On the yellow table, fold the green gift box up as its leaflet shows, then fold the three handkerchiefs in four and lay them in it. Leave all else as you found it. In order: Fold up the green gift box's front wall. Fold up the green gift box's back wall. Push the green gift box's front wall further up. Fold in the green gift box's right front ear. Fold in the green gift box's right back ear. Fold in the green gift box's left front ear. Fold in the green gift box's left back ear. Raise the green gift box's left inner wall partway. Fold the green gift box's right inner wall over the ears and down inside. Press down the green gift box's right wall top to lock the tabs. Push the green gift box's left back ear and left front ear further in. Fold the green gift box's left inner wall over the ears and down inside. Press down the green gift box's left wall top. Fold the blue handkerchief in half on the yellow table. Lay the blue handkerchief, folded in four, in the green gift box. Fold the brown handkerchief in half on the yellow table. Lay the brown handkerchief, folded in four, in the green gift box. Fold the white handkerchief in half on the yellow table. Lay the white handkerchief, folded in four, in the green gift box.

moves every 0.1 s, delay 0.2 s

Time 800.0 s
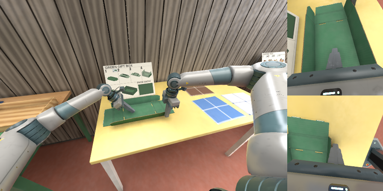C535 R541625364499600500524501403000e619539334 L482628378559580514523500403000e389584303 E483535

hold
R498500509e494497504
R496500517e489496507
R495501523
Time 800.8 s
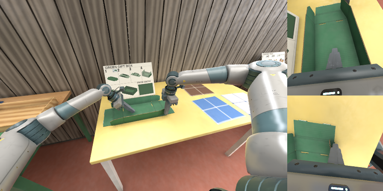C535 R540625372500600500524500403000e615539337 L482628378559580514523500403000e389584304 E483535

R478500518
R473500513
R470500509
R470499505
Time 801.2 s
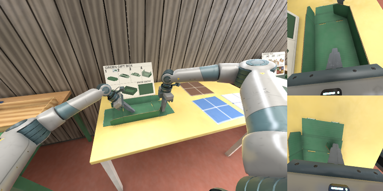C535 R533625378500600500524500403000e608539341 L482628378559580514523500403000e389584303 E483535

R472499502
R476499499e479496509
R479500496
R482500494
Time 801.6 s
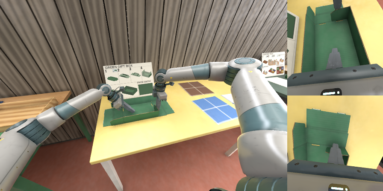C535 R524625379500600501524501403000e600538345 L482628378559580514523500403000e389584303 E483535

R486500493
R491500495
R495500497
hold
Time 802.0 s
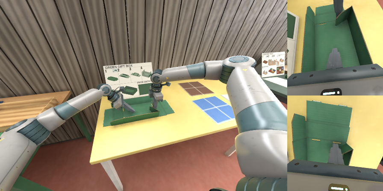C535 R520625378500600501524501403000e596537346 L482628378559580514523500403000e389584303 E483535

hold
hold
R507500502
R515499504
R524498507499500500500
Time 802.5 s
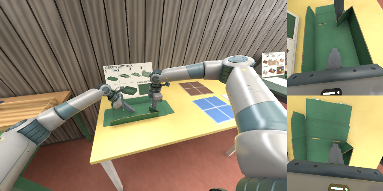C535 R519625377500600501524501403000e596537346 L482628378559580514523500403000e389584303 E483535

R529496508
R533494510
R535491511
R533487512e519496489
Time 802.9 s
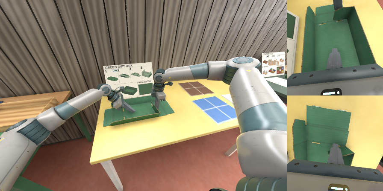C535 R527625379499600500524500403000e603538344 L482628378559580514523500403000e389584303 E483535

R527483514
R518477520
R509473528
R500473536
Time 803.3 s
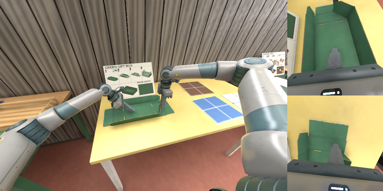C535 R537620384499600500524500403000e608536340 L482628378559580514523500403000e389584303 E483535

R494477541
R490485544
R487492545
R485497545
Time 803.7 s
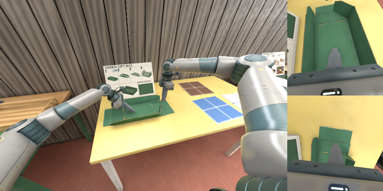C535 R537612395499600499524500403000e602534343 L482628378559580514523500403000e389584303 E483535

R484499544
R485500542e455506518
R485501539e456505515
R486509535
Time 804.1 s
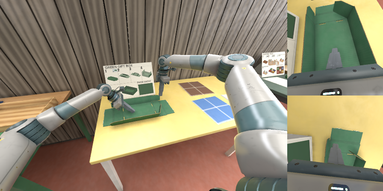C535 R533611410499600499524499403000e589536349 L482628378559580514523500403000e389584303 E483535

R487518529
R490525519
R493528509
R497527499
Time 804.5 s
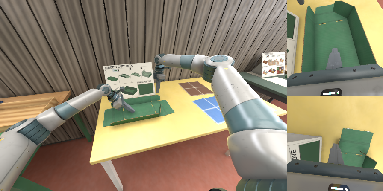C535 R529614421499600499524499403000e578540353 L482628378559580514523500403000e389584303 E483535

R499525493
R500518492
hold
hold
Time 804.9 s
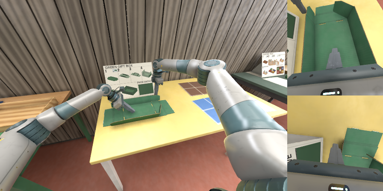C535 R527623421500600500524500403000e578544353 L482628378559580514523500403000e389584303 E483535

hold
hold
R503501491500499500500
R505502482
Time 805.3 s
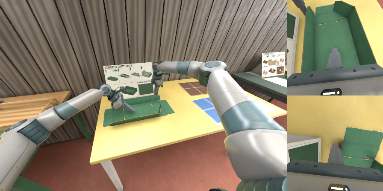C535 R527625420500600500524500403000e579544353 L482628378559580514523500403000e389584303 E483535

R508501476
R507500475
R505500474
R501500474
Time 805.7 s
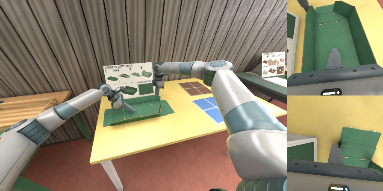C535 R529625414500600500525500403000e586543351 L482628378559580514523500403000e389584303 E483535

R495500473
R490500474
R483500475
R479500477e492494502
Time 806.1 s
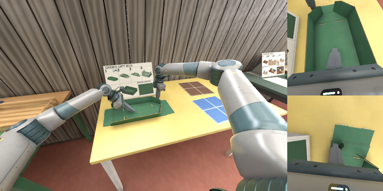C535 R528625406500600501524501403000e591541349 L482628378559580514523500403000e389584303 E483535

R477500480e487495504
R477499484
R478499488
R479499492
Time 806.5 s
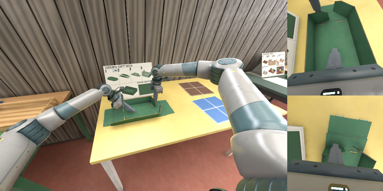C535 R522625399500600500525500403000e589540350 L482628378559580514523500403000e389584303 E483535

R481500496
R483500498
R488500500
R493499500500500500500
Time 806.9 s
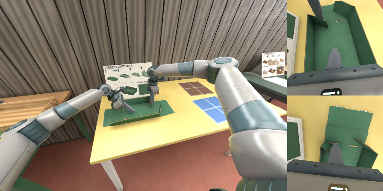C535 R516625397500600500525500403000e585539351 L482628378559580514523500403000e389584303 E483535

hold
hold
R500500500
hold
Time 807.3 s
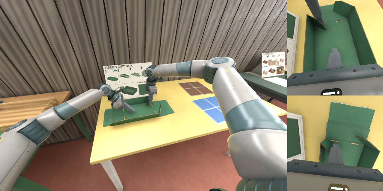C535 R514625397500600500525500403000e583539351 L482628378559580514523500403000e389584303 E483535

R506500500
R515499502
R526498504500501500500
R535495506
R539491507
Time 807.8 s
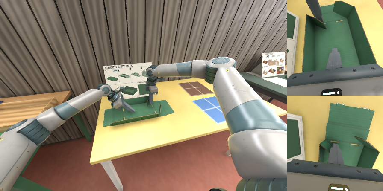C535 R516625398500600500524500403000e586540350 L482628378559580514523500403000e389584303 E483535

R540484506
R533483504
R521487502
hold
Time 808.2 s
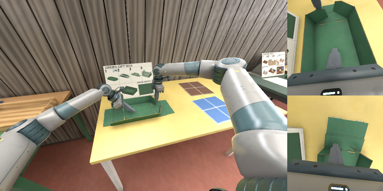C535 R529622400500600500524500403000e595539347 L482628378559580514523500403000e389584303 E483535

hold
hold
hold
R499491499 L498504498499499503500
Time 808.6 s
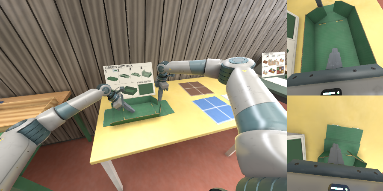C535 R532620400500600500524500403000e597538346 L482628378559580514523500403000e389584303 E483535

R499483499e497490499 L495496497498499506500
R499476497 L492487494498499508500
R498475495500500500510 L488479492498499509500
R494478492500500501509 L487473489498499510500
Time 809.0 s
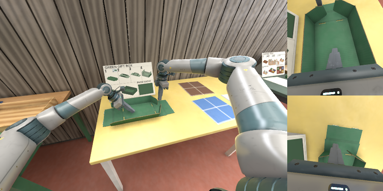C535 R532616400500600500524500403000e597535345 L481628377555583513524500403000e389582303 E483535

R489484490499500503506 L484474486497499511500
R481490487498500505500 L482477481497499512500
R472494485498500507519 L479479475496500513500
R464495481498500508500 L476482468496500514500
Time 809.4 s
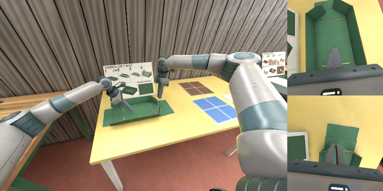C535 R529610397497600499524500403008e597533344 L477620373545589512525500403000e388573305 E483535

R460496479498500508531 L474483463496500514500
R460498478498500510500e492504504 L474487460496500514500e488474493
R461502479497500511511 L475491458496500514500
R463508480497500513500 L477496455496501514500
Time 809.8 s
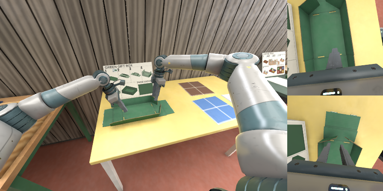C535 R518609391488599497524500403039e596534345 L469614363531595508525500403000e384564303 E483535

R465513481497500513510 L479499452496501514500
R468518482497500514500 L480503452496501514500
R470520484497500513506 L482505455496500513500
R473522487497500512500 L486508465496500512500
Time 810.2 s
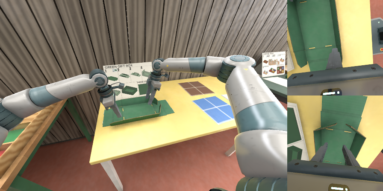C535 R506612385475597494524500403060e596538346 L462613348516599505525501403000e380558301 E483535

R476522490497500511500 L490510477497500510500
R480522492498500510500 L494517488497500508500
R484522494498500508504 L496523495498500506500
R488522495498500507500e499517502 L497528499498500504500
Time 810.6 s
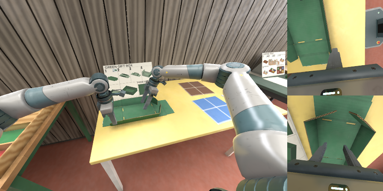C535 R498620382463592491524500403066e597545347 L458617340504600502525501403000e380556301 E483535

R490520497499500506500e499517502 L497528501499500503500
R493513498e498512502 L498521501
R496507498500500502500e499508501
Re498504501 L499504499500500501500
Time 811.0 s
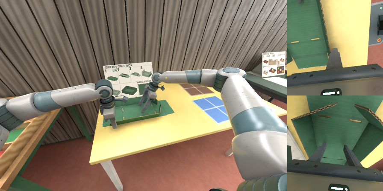C535 R495627381457589489524500403070e597551347 L457626340500600500525500403000e381561302 E483535

hold
R500499499
hold
L500499499
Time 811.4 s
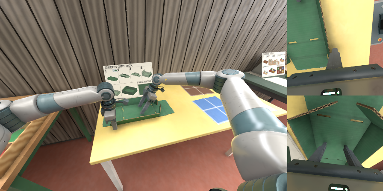C535 R494627381456589489524500403070e597551347 L457627340499600500525500403000e382561302 E483535

hold
R499498498 L500498499
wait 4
R500502499
R500505499
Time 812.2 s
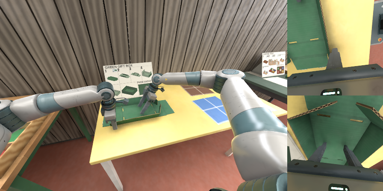C535 R494627381456589489524500403070e597551347 L457627340499600500525500403000e382561302 E483535

R500507499
R500508499
R500509499
R500510499
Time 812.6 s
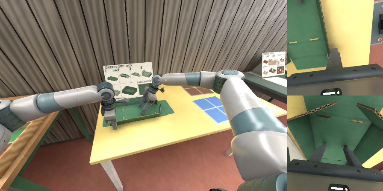C535 R494629381456589489524500403070e597552348 L457627340499600500525500403000e382561302 E483535

R500511499
hold
R500512499
hold
hold
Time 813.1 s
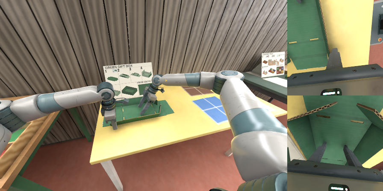C535 R494629382455589489524500403070e597553348 L457627340499600500525500403000e382562303 E483535

L496497509500500499500
L492495518
L490494527501501499500
L490496530
R500511499 L493498531
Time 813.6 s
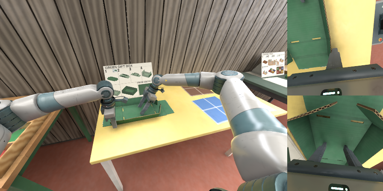C535 R494629382455589489524500403070e597553348 L455626345500600500524500403000e382561303 E483535

L497499530500500500500
L504500529
L510500527e520496512
L516500525
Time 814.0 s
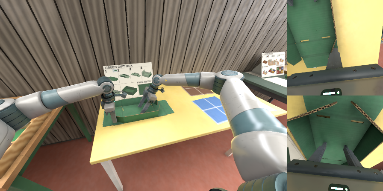C535 R494629382455589489524500403070e597553348 L454625354500600500524500403000e385561305 E483535

L521499522
L523499518
L523499514
L521500510
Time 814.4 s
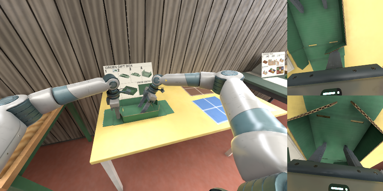C535 R494629382455589489524500403070e597553348 L460625362500600499524500403000e393560310 E483535

L520500507
L519500504
L518500501
L512500500
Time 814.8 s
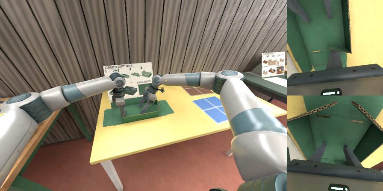C535 R494629382455589489524500403070e597553348 L467625365500600500524500403000e400560313 E483535

hold
hold
hold
hold
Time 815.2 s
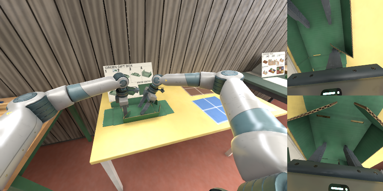C535 R494629382455589489524500403070e597553348 L470625365500600500524500403000e402560314 E483535

hold
hold
L499501500
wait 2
L491500499
L483500498
L475499497
L470498496
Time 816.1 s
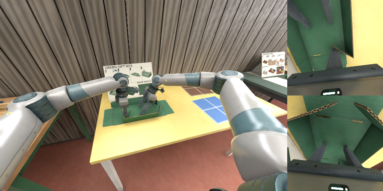C535 R494629382455589489524500403070e597553348 L469625365500600500524500403000e400560313 E483535

L465495495
Re496505502 L462492494e470494485
L463487495
L467483499
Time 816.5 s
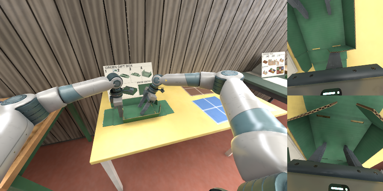C535 R494629382455589489524500403070e597553348 L459624363500600500524500403000e392560309 E483535

L474478509
L478473520
L481473530
L483476537
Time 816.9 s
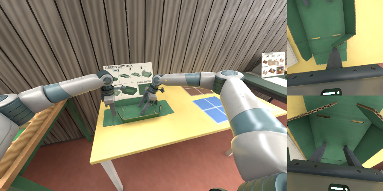C535 R494629382455589489524500403070e597553348 L449619364500600500524500403000e387556306 E483535

L485484542
L487491545
L489497546
L491499547
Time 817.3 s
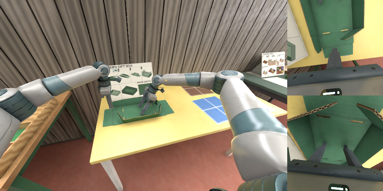C535 R494629382455589489524500403070e597553348 L444612376500600499524499403000e393552310 E483535

L493500545
L495502542
L496510538
L497519533
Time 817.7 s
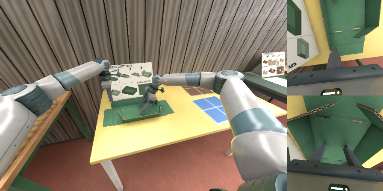C535 R494629382455589489524500403070e597553348 L441611391501600499524499403000e407552315 E483535

L499526522
L502529511
L503529500e500514501
L503526494
